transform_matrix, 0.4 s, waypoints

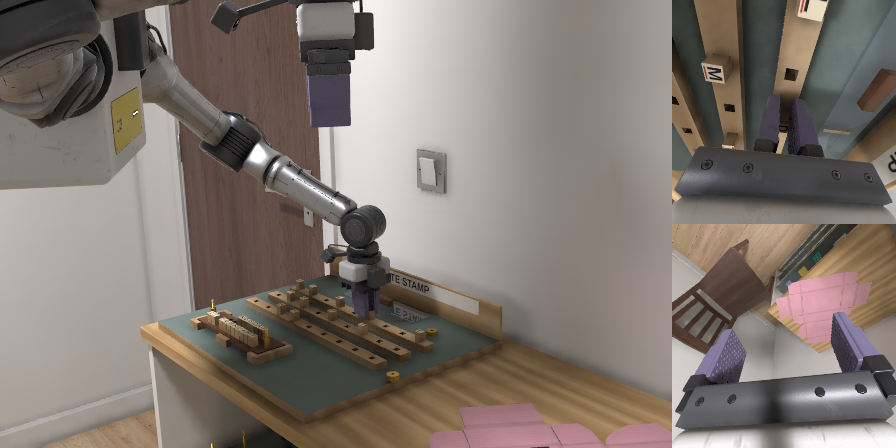R 365 -367 1401, 0 0 -100, 0 100 0, 94. L 453 385 894, 0 0 -100, 83 55 0, 13. Base. Camera 332 -1241 1513, 4 96 -26, 100 -5 -4
right matrix: -1.000 0.000 0.000 0.365 0.000 1.000 0.000 -0.367 0.000 0.000 -1.000 1.401; gripper: 0.094
left matrix: -0.551 0.834 -0.002 0.453 0.834 0.551 -0.002 0.385 -0.001 -0.002 -1.000 0.894; gripper: 0.013
base: 0.000 0.000 0.000

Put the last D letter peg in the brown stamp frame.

left matrix: -0.551 0.834 -0.002 0.437 0.834 0.551 -0.002 0.386 -0.001 -0.002 -1.000 0.934; gripper: 0.000
